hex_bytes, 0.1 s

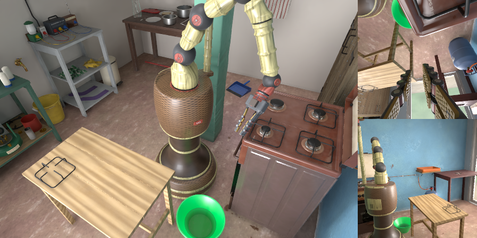R 275 773 785, -51 74 -43, 63 -1 -78, 24. Base. Camera 1658, -3 66 75, 100 4 0

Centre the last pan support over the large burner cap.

7237E38DC86A7FD860D16800800800
